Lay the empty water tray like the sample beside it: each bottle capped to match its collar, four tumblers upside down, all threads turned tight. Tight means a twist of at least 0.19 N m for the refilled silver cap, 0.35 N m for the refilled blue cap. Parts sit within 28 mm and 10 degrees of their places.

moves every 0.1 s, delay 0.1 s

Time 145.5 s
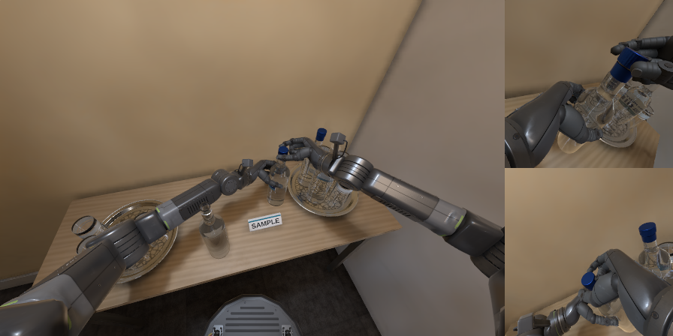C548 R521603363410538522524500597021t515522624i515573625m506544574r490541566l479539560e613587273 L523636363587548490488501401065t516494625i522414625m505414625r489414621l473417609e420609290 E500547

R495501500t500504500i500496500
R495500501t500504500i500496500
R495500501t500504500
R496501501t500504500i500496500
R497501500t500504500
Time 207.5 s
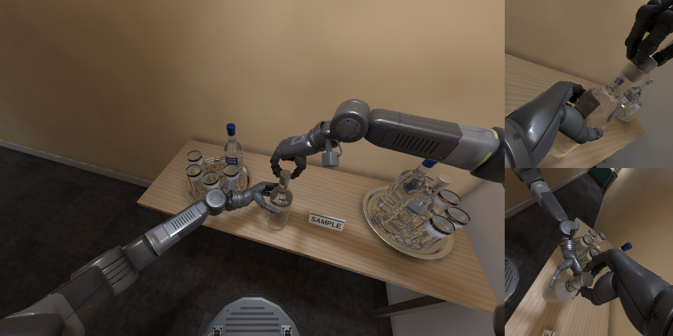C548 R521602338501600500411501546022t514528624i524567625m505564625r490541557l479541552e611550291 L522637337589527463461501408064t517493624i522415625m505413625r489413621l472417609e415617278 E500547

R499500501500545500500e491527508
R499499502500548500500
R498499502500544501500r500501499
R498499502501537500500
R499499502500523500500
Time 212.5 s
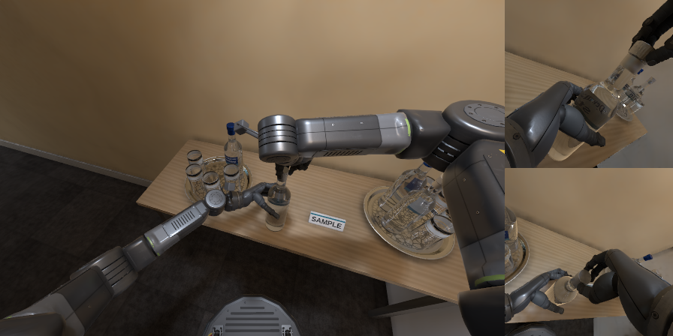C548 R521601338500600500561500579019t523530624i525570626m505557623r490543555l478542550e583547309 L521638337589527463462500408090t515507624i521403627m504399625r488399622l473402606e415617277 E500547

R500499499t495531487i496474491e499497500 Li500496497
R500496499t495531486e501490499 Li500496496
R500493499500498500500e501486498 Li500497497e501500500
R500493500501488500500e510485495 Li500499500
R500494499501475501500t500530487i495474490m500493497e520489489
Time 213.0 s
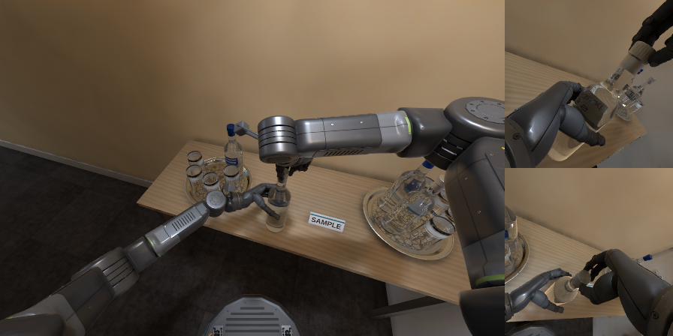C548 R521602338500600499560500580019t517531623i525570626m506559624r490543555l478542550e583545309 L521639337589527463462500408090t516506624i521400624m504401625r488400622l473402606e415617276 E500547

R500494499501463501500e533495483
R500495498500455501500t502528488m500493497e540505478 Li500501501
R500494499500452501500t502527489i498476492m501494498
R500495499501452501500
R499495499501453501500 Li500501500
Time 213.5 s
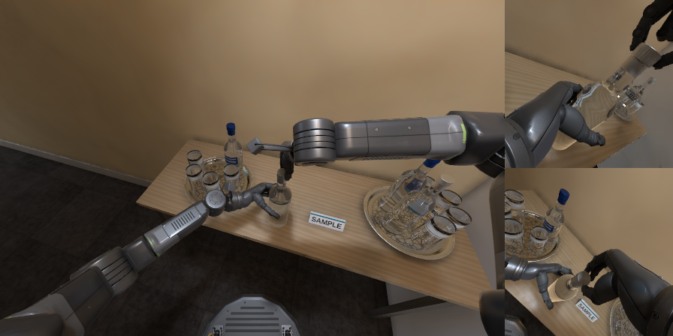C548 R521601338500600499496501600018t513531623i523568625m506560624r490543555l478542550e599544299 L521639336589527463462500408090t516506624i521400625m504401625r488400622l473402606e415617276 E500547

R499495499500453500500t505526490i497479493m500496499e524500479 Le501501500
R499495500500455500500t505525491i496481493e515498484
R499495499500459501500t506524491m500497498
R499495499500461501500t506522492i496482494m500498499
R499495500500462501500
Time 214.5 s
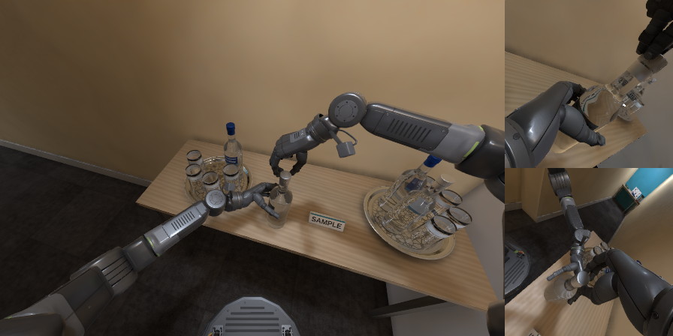C548 R521600338500600500400500504018t514530624i523568625m507560624r490543555l478542550e607554293 L521638336589527463462500408090t516506624i521401625m504401625r488400622l473402606e415617276 E500547

R499502498
Rt505526490i497479493m500498499
Rt505517495i498484496m501503502
Rt507512496i498486496m501505502
Rt507513496
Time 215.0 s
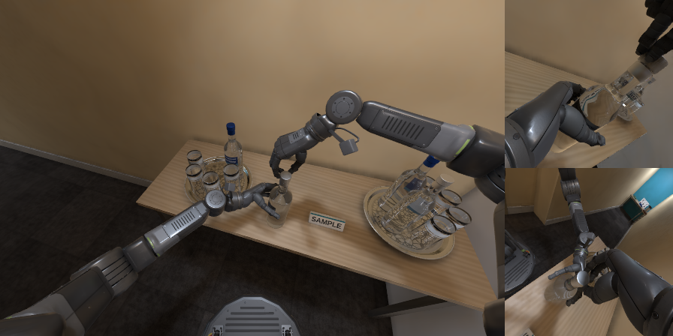C548 R521601338499600500400499498014t512533623i524568625m506557624r490543555l478542550e606555295 L521639336589527463462500408090t516506624i521401625m504401625r488400622l473402606e415617276 E500547

Rt507513496m500501500
Rt507515496i497483495m499493496
Rt507517494i497481494m499491495
R500499498t507520493
R500494498t508522493i498480494
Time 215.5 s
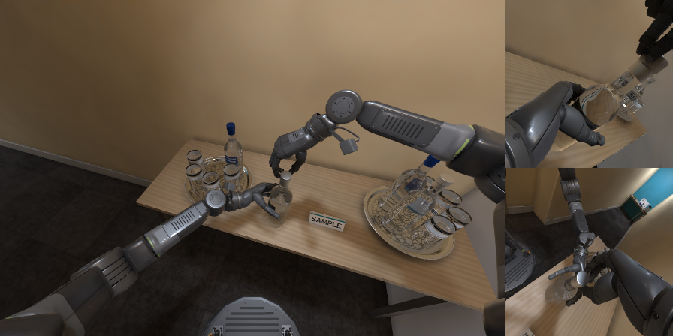C548 R521601338499600500400499497015t513531624i523567625m506555623r490543555l478542550e606555295 L521639336589527463462500408090t516506624i521401625m504401625r488400622l473402606e415617276 E500547

R500490499t507520494i498481494m500500501
R500485499t506517495i498482494m500504502
R499485498t505513496i497485495m500501501
R499493498t497489503i501507503m501508503r500497508l501498507
Rt497488504
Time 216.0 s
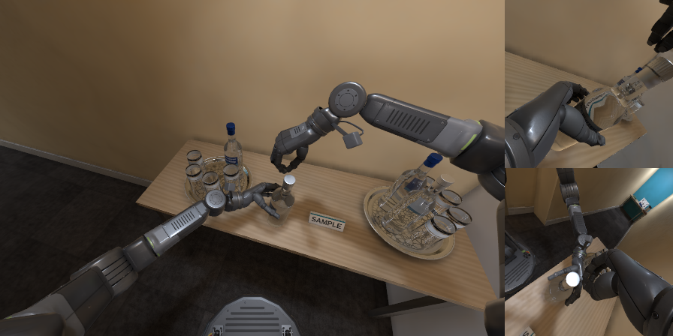C548 R521596338500600500400500498000t518544621i522554622m506555623r490543555l478542550e606553295 L521638336589527463462500408090t516506624i521401625m504401625r488400622l473402606e415617276 E500547

Rt497490503
hold
Rr500500502l500500502
Rr500500502
R499498497r500500502l500500502
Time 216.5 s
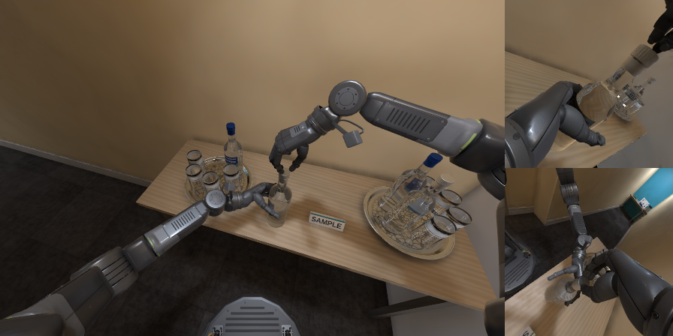C548 R521596338500600500400500498014t515532624i523561625m507561625r490540563l479540558e606553295 L521638336589527463462500408090t516506624i521400625m504401625r488400622l473402606e415617276 E500547

Rr500500502 Li500502501
hold
hold
hold
Rt500498500i500502500m500502500 Li500502500
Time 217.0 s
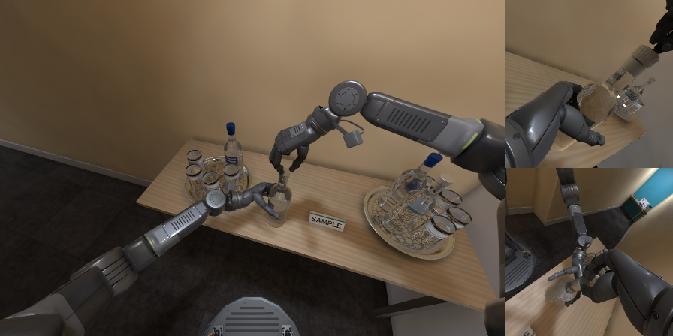C548 R521596338500600500400500498014t515532624i523561625m507561625r490540566l478539559e606553295 L521638336589527463462500408090t516506624i521400626m504401625r488400622l473402606e415617276 E500547

Rt500492500i500508500m500508500
Rt500487500i500513500m500513500
Rt500486500i500515500m500514500
hold
Li501500500
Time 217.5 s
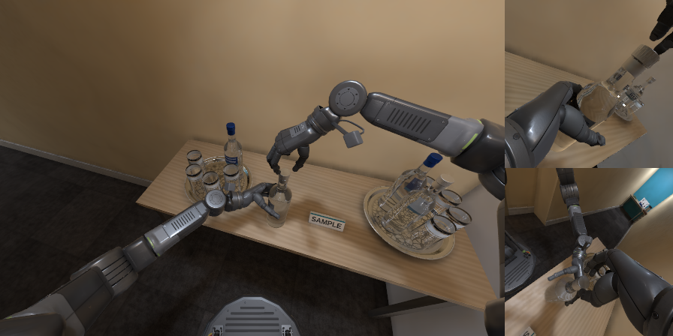C548 R521596338500600500400500498038t515520624i523573625m507573625r490540566l478540559e606553295 L521639336589527463462500408089t516506624i521402626m504401625r488400622l473402606e415617276 E500547

Li500499500
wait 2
R499499498
R500499496
R500499496
R499499496
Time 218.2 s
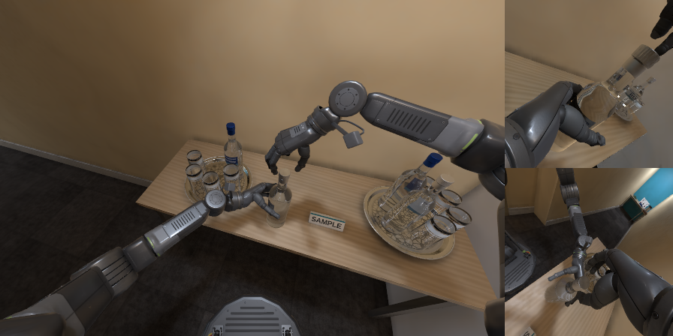C548 R521596337500600500400500498047t515516624i523579625m507578625r490540566l478540559e606553294 L521639336589527463462500408090t516506624i521401626m504401625r488400622l473402606e415617276 E500547

R499499497
hold
hold
R498500502
R497501505
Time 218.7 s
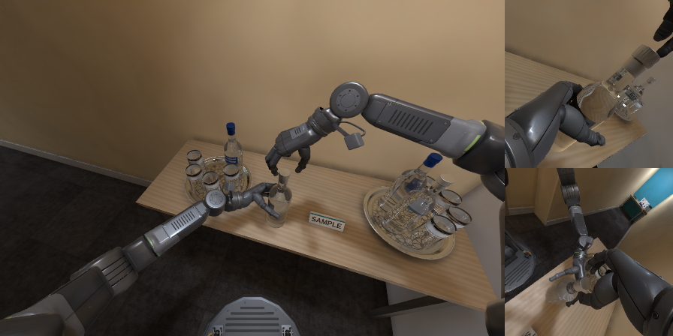C548 R521596337500600500400500498047t515516624i523579625m507578625r490540566l478540559e606553294 L521639336589527463462500408090t516506624i521401626m504401625r488400622l473402606e415617276 E500547

R497506504
R499510502
R500511500
R500510499e500501500
R499506499
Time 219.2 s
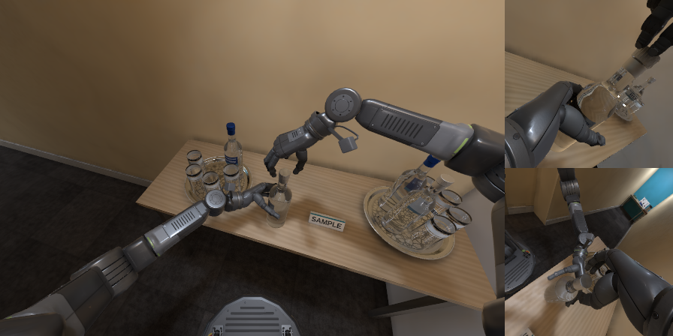C548 R520601338500600500400500498047t515516624i523579625m507578625r490540566l478540559e605555295 L521638336589527463462500408090t516506624i521401626m504401625r488400622l473402606e415617276 E500547

R499501499
R499499499
hold
Rt500504500i500498500m500497500
Rt500510500i500492500m500492500
Rt500513500i500489500m500488500
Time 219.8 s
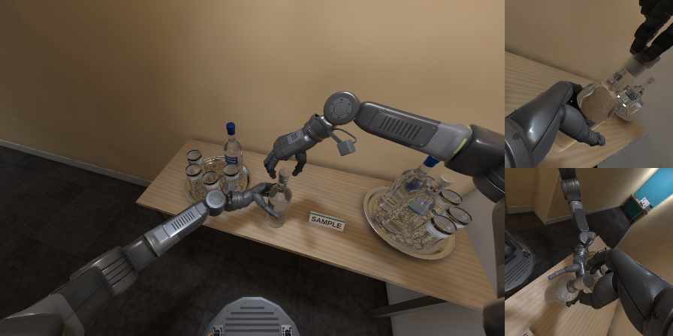C548 R520602338500600500400500498044t515518624i523578625m507576625r490540566l478540559e605555295 L521638336589527463462500408090t516506624i521401626m504401625r488400622l473402606e415617276 E500547

Rt500511500i500489500m500488500
Rt500502500i500490500m500495500
Rt501506499i500499500m499498499
Rt502521494i499495498m499492496r500500497l500500498
Rt504533488i498489496m499486494l501500497
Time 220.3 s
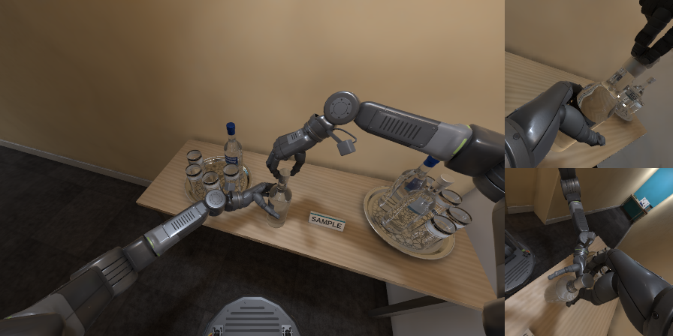C548 R520602338500600500400500498027t515525625i524567626m506567625r490540566l478540559e605555295 L521638336589527463462500408090t516506624i521401626m504401625r488400622l473402606e415617276 E500547

Rt503525491i499490497m500489495r500500497
Rt503526491i498487496m500486495r500500497l501501498
Rt503526491i498486496r500500497l500500498
Rt503527490r500500497l500500498
Rt504528490r500500497l500500498
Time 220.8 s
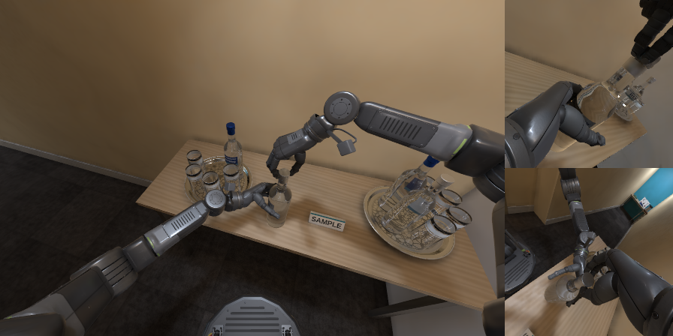C548 R520602338500600500400500498024t514528624i524567625m506566625r490540561l479540555e605555295 L521638336589527463462500408090t516506624i521401626m504401625r488400622l473402606e415617276 E500547

Rt504529489i498486496m499486494l500501498
Rm499485494r500501497l500501498
Rt504530489i498485496l500501498
Rt504530488l500501498
Rt504531488i498484495m500485494r499501499
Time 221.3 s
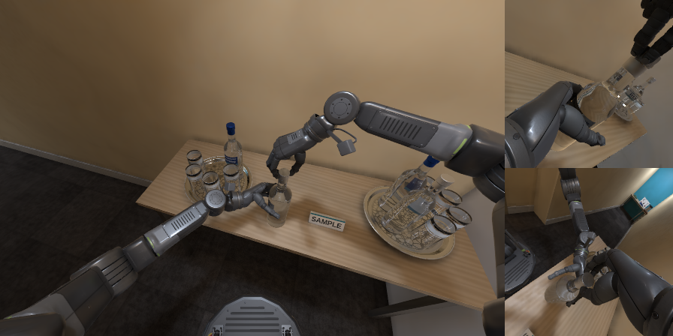C548 R520602338500600500400500498024t514528624i524567625m506566625r490541557l478541552e605555295 L521638336589527463462500408090t516506624i521401626m504401625r488400622l473402606e415617276 E500547

Rt504532487
R499495499i498483495m500484494r500501499
R499492499500498500500t504533486m500484493r500502499
R499492499500491500500t505535485i498482494m499482492
R498493499500483500500
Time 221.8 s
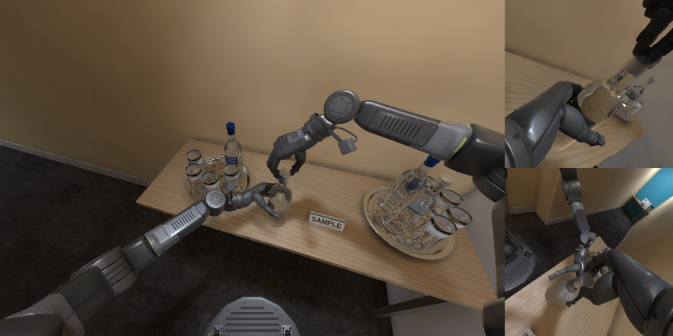C548 R520601338500600500400500495024t514528624i524567625m507566625r490543556l478542551e605555295 L521638336589527463462500408090t516506624i521401626m504401625r488400622l473402606e415617276 E500547

R498494499501480500500
R499495499501480500500
R499498499500488500500
R499501499500496500500
hold
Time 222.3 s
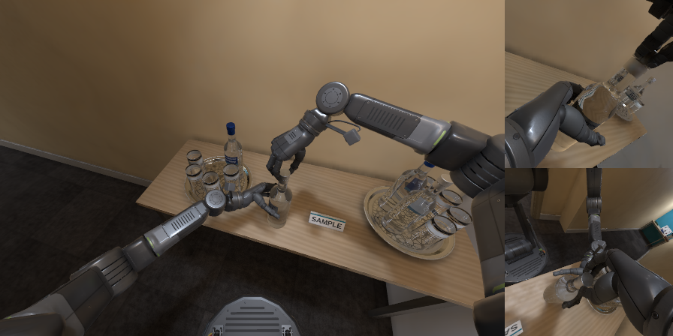C548 R520601338500600500406500467023t515528624i525567625m505565625r490543556l478542551e600557299 L521638336589527463462500408090t516506624i521401626m504401625r488400622l473402606e415617276 E500547

R500500499
hold
hold
Rt502527490i497486495m500488495 L497497500t499501500i500499500m500499500r500499500l499498499
Rt501510498i499495499m500496499 L494495502
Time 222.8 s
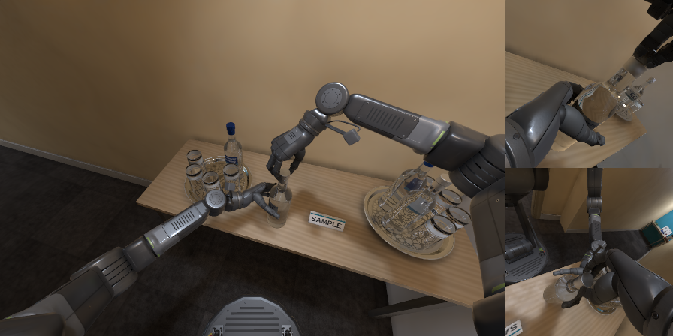C548 R520602339500600500406500466023t515528624i525567625m505565625r490543556l478542551e599557300 L521638336589527463462500408090t515506624i521401626m504401625r488400622l473402605e415617276 E500547

Rt500499500i500501500m500501500 L487490505
Rt500499500i501501500m500501500 L480485507l500498499
Rt500499500i500502500m500502500 L475481509
Rt500499500i500503500m500502500 L472479510
R499500498504501501500t500495499i500506500m500506500r500499501l500499501 L470477509502499501500
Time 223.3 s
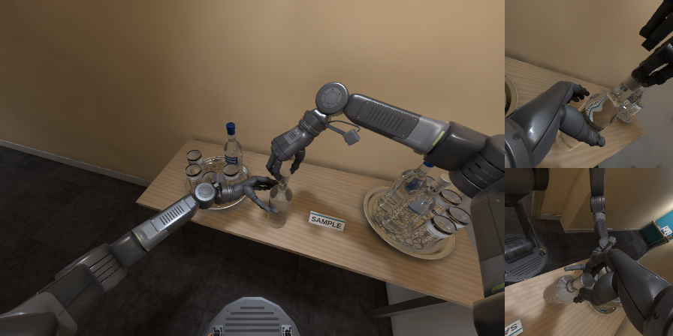C548 R520602339500600500406500466029t515524625i525569625m505567625r490543556l478542551e599557300 L512632340589527463462500408092t515507624i521400626m504400625r488399622l472400605e409614277 E500547

R500500496508502502500t500490499i500510500m501511500r500500503l500500503 L470477507503498503500e473481502
R500500495512503503500t500485499i499513500m501514500r500499505l500499504 L468476503506497507500
R501500495514504504500t500490500i499508500r500497505l501497504 L467476501509496510500
R501501495516504505500t500496500i499503500r500498505l501498504e521499482 L466478500511495512500
R501501495517504505500t500501500r500499504l501499504 L466480500511495512500
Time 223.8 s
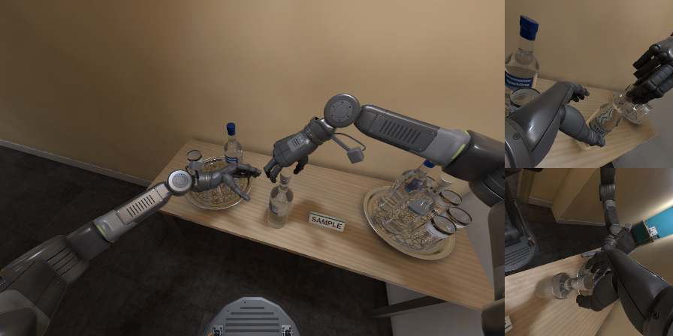C548 R520603338496598519404501472057t515510624i524583625m506582625r490541561l478539556e606558295 L495621344587541472467506406092t515507624i521400626m504400625r488399622l472400604e394603278 E500547

R501501495517504505500 L466485503511495512500
R501501495516504505500r500500502 L467491505511495512500
R501502496516504505500r500500502l500500501 L468495507511495512500
R501502496514503504500 L471497508511496511500
R501501496511502503500 L478498506508497508500
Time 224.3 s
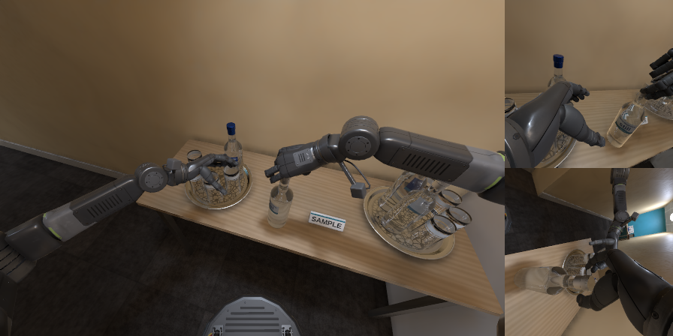C548 R521603337490587548402501479056t515511624i524582625m506582625r490540566l479539559e615559285 L477616348577564491473519406092t515507624i521400626m504400625r488399622l472400604e379589274 E500547

R500500497507502502500 L485498503505497505500
R500500498503501501500
L499499500501500501500
hold
R500499500
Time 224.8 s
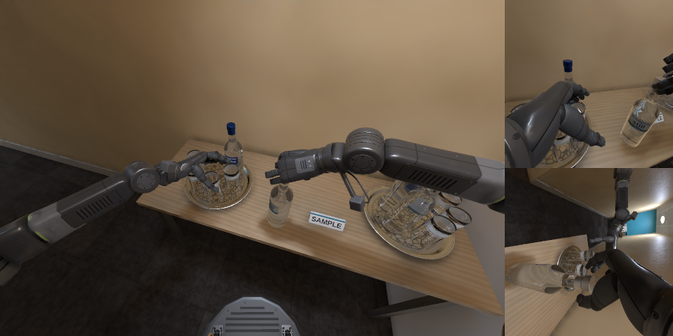C548 R521603337489582556402500481056t515511624i524582625m506582625r490540566l479539560e618560281 L471616350572569498474524406092t515507624i521400626m504400625r488399622l472400604e376586272 E500547

hold
L500499499
hold
R501498500 L501500499
hold
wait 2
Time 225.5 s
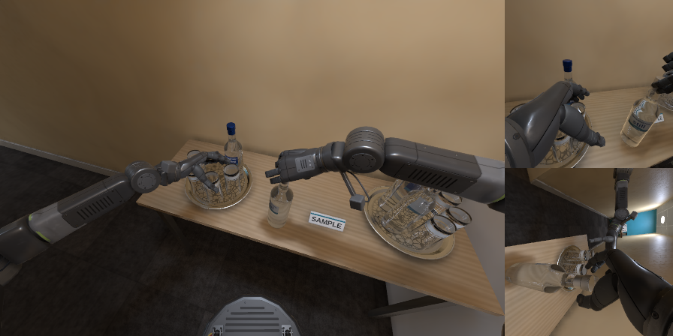C548 R521603337489582556402500481056t515511624i524582625m506582625r490540566l479539560e618560281 L471616350572569498474524406092t515507624i521400626m504400625r488399622l472400604e376587272 E500547

R501503499t500506500i500495500m501495500
R502506499
R502508499i500495500m500495500
R502507499t500508499i500496499m500496499r500500499l500500499
Rt500501500i500499500m500499500r500499500l501500500
R501500500t500506500i500496500m500496500r500500499l500500499
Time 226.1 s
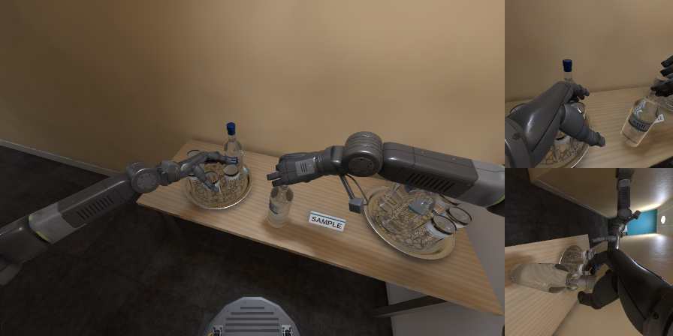C548 R521607337489582556402500481043t515518624i524576625m506577625r490540566l478539559e618561281 L472616350572569498474524406092t515507624i521400626m504400625r488399622l472400604e376587272 E500547

Rt500497501i500501501m500501501r500500501l500500501
Ri500501500m500501500
Rt500501500i500497500m500497500
Rt500505500i500494500m500495500
Ri500495500m500495500
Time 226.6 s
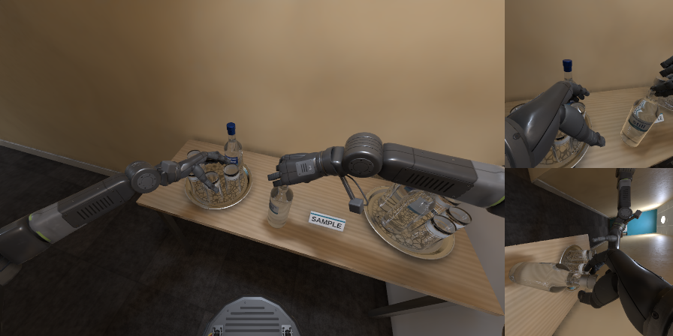C548 R522607337489582556402500481039t515519624i524574625m506574625r490540567l478539560e618561281 L472616350572569498474524406092t515507624i521400626m504400625r488399622l472400604e376587272 E500547

Rt500504500i500495500m500495500
Rt500504500i500494500m500495500
Rt500504500m500495500
Rt500504500i500494500m500495500
Rt500504500i500499500m500495500
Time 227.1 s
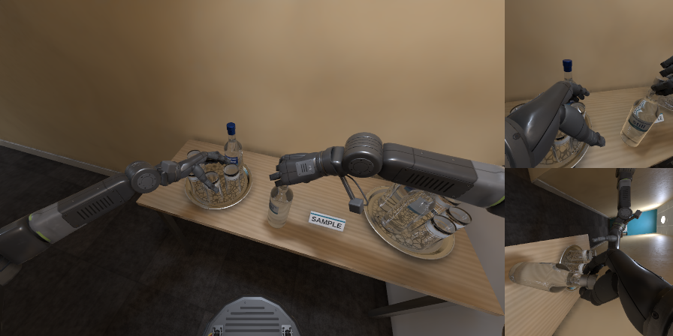C548 R522607337489582556402500481025t515526624i524566626m506566626r490540567l478539560e618561281 L472616350572569498474524406092t515507624i521400626m504400625r488399622l472400604e376587272 E500547

Rt499500500i500498500m500499500
Rt501512497i499493498m500495498r500500498l501500498
Rt502523492i498486496m499489495r500500497l501500497
Rt503532487i497483493m499484492r500500497
R500499499t503530488i497483494r500500497l501500497
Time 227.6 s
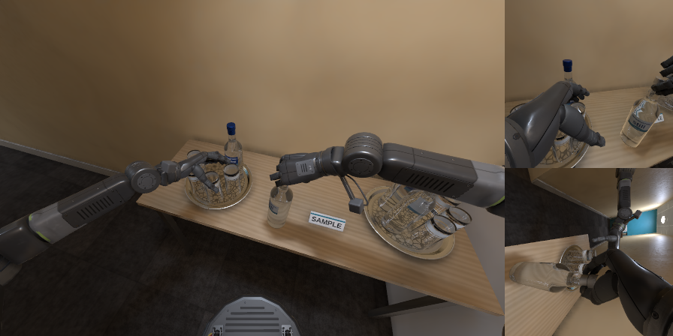C548 R522607337489582556402500481020t515529624i524564626m506565625r490540564l479539558e618561281 L472616350572569498474524406092t515507624i521400626m504400625r488399622l472400604e376587272 E500547

R500494499t503530488i497482494m499483493r500500497
R500487499501500500500i498482494m499484493r500500497l501500497
R500476500r500500497
R499464499r500500497l500500498
R500456497e502481500
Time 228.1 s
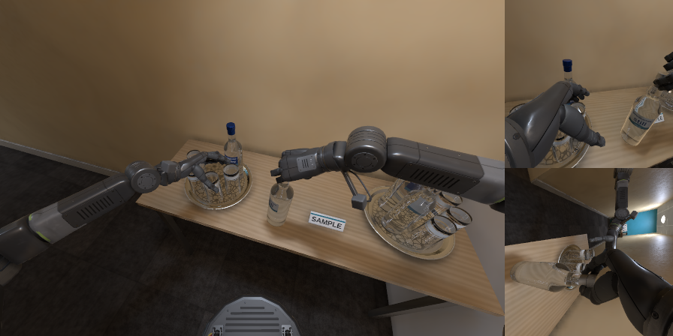C548 R522601337490582556402500481019t517529624i524564626m505563625r490540560l480539554e618560280 L471616349572569498474524406092t515507624i521400626m504400625r488399622l472400604e376587271 E500547

R500454497t501531487r500501498l500501498e501480501
R499457497e500483502
R499460498e497486504
R500459499r499501499l500501499e498486503
R500459499e498484503
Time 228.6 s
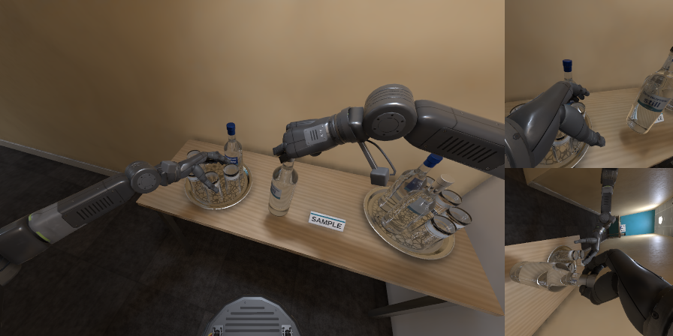C548 R521581337489582556402500481019t517529624i525564626m505563625r491541558l479540552e618552282 L471616349572569498474524406092t515507624i521400626m504400625r488399622l472400604e376587271 E500547

R500459498e497484504
R500459498t500530487r500501499l500501499e495483504
R500460497500499500500e495483504
R500460497500497501500e495486504
R500468496500497501500e496490503
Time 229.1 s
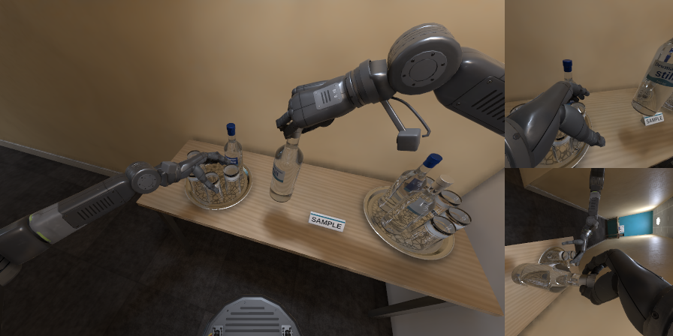C548 R522561337489582556402500480019t516530624i525564626m505563625r490542556l478542551e616544284 L471617349572569498474524406092t515507624i521400626m504400625r488399622l472400604e376587271 E500547

R500478496501497500500e496493503
R501487497e498495501
Re500499500
R501496498500500500500
hold
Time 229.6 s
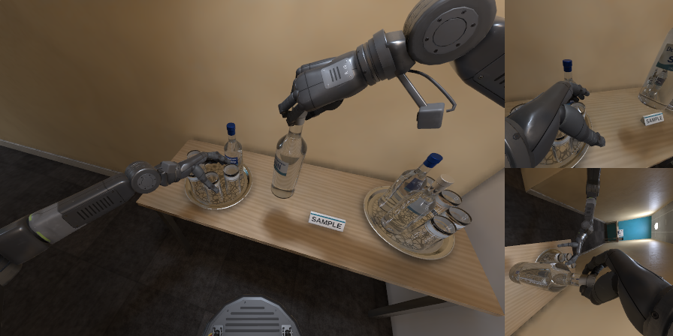C548 R522554336487582556403500477019t516530624i525564626m505563625r490542556l478542551e615541285 L471616349572569498474524406092t515507624i521400626m504400625r488399622l472400604e376587271 E500547

Rt499530488i496481493r500501499
hold
hold
R500496498 B501501501
B502502501
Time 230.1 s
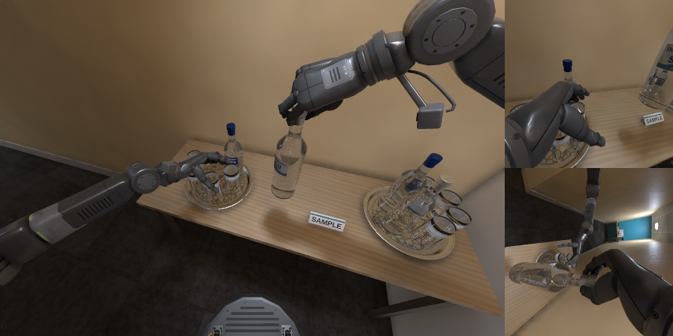C548 R522554336487582556403500476019t515529624i523564626m505563625r490543556l478542551e614541285 L472616349572569498474524406092t515507624i521400626m504400625r488399622l472400604e376587271 E500547

B503503502
B503505503
B504506504
B505507504
B506507505
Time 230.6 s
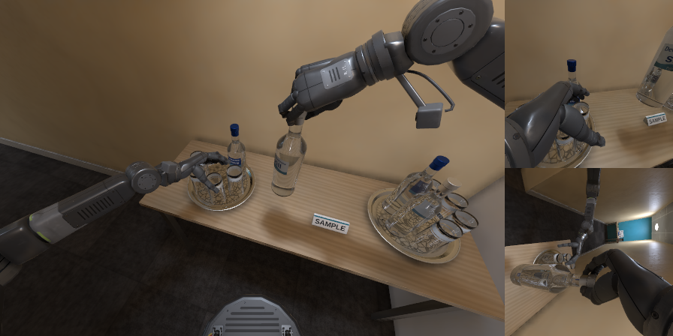C548 R522554336487582556403500476019t515529624i523563626m505563625r490543556l478542551e615541284 L471616349572569498474524406092t515507624i521400626m504400625r488399622l472400604e376587271 E500547

B506507505
B507507505
B507508505
B506508505
B505507505
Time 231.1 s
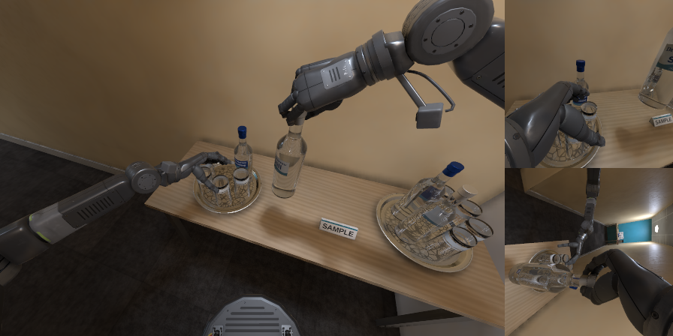C548 R522554336486582556403500476019t515529624i523563626m505563625r490543556l478542551e615541284 L471617349572569498474524406092t515507624i521400626m504400625r488399622l472400604e376587271 E500547

B505507505
B505506504
B504505503
B503504502
B502502502
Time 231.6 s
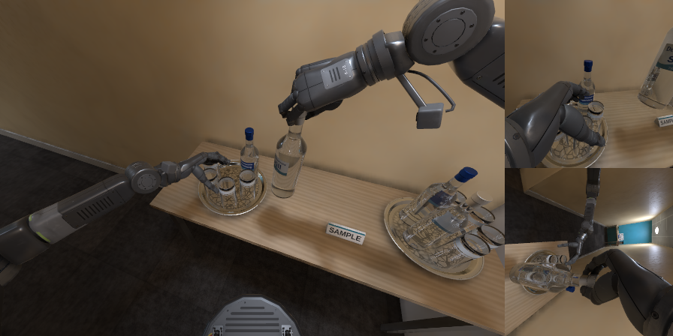C548 R522554336487582556403500476019t515529624i523563626m505563625r490543556l478542551e615541284 L472617349572569498474524406092t515507624i521400626m504400625r488399622l472400604e376587271 E500547

B502501501
hold
B501501500
B501502502
B503504503
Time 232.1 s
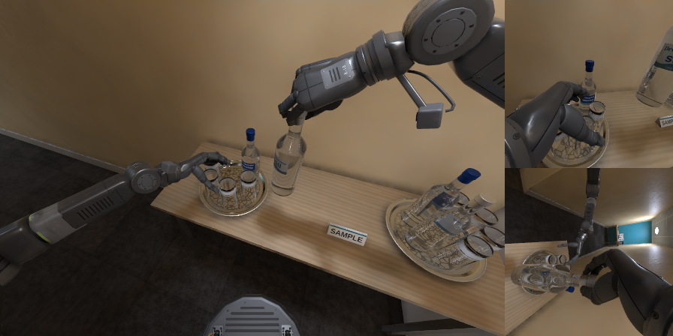C548 R522554336486582556403500476019t514529624i523563626m505563625r490543556l478542551e614541285 L471616349572569498474524406092t515507624i521400626m504400625r488399622l472400604e376587271 E500547

B504505503
B505506503
B505507504
B506507505
B506507505
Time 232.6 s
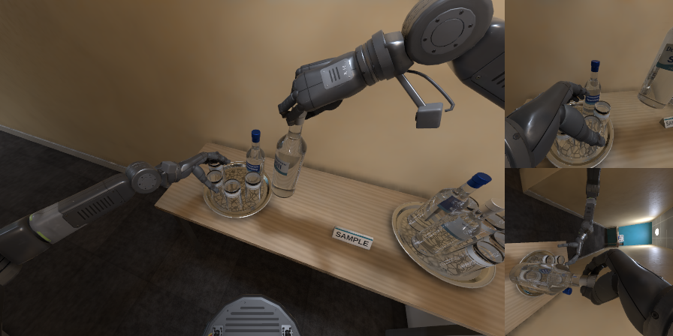C548 R522554336487582555403500476019t514529624i523563626m505563625r490543556l478542551e615541284 L471617349572569498474524406092t515507624i521400626m504400625r488399622l472400604e376587271 E500547

B507508505
B506508505
B506507505
R500496497 B506507505
B505507505
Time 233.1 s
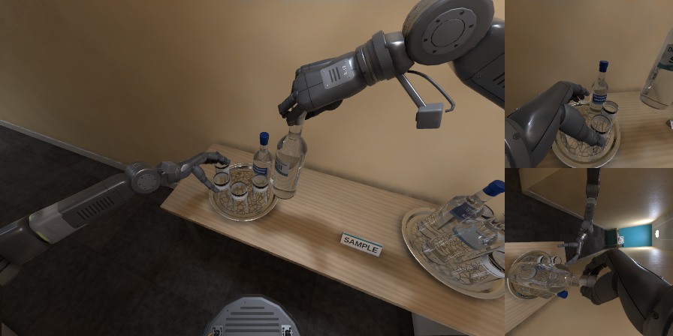C548 R522554336487582556403500476019t514529624i523563626m505563625r490543556l478542551e615541284 L472617349572569498474524406092t515507624i521400626m504400625r488399622l472400604e377587271 E500547

B505506504
B504504503
B503503502
B502503502
hold
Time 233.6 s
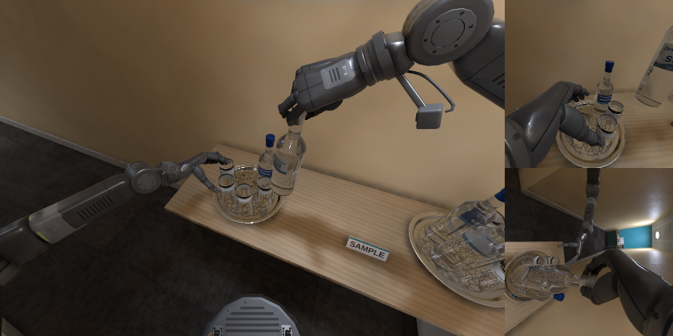C548 R522554336487582556403500476019t514529624i523563626m505563625r490543556l478542551e615541284 L472617349572569498474524406092t515507624i521400626m504400625r488399622l472400604e376587271 E500547

hold
B501501501
B502503502
B503504502
B504505503
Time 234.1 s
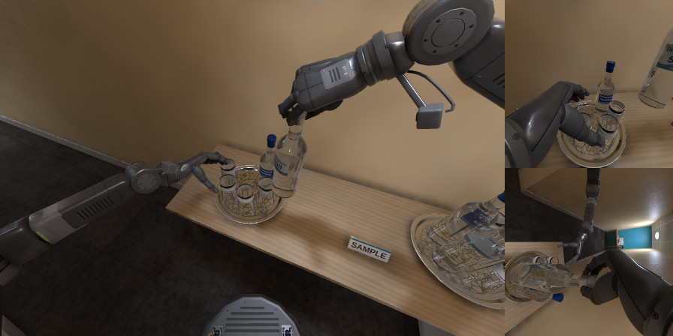C548 R522554336486582556403500476019t514529624i523563626m505563625r490543556l478542551e614541285 L471616350572569498474524406092t515507624i521400626m504400625r488399622l472400604e376587271 E500547

B505506504
B506507505
B506507505
B506507505
B506508505
